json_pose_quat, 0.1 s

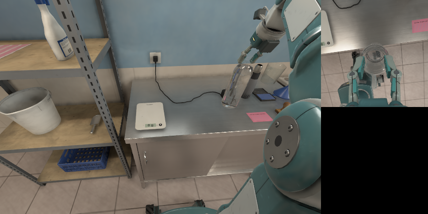R 454 -191 689, 39 -4 -92, -9 -100 0, 31. Base. Head -5 42. Camera 24 147 880, 74 -6 -67, -8 -100 0
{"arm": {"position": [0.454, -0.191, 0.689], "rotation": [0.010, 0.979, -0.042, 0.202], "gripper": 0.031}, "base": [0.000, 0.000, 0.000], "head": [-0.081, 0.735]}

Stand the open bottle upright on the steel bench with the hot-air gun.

{"arm": {"position": [0.489, -0.191, 0.656], "rotation": [0.008, 0.979, -0.029, 0.201], "gripper": 0.022}}
